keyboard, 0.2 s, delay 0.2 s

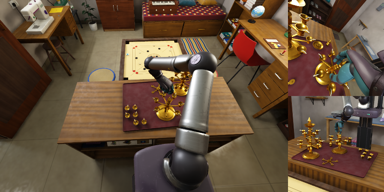R 156 711 554, 6 100 -3, 85 -7 -52, 41, tips 15 19 125, 24 75 125, 6 75 125, -10 40 66, -21 40 59. Base. Head -6 54. Camera 1710, 0 81 58, 100 0 0

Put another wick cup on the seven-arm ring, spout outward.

> a34 f6 s27
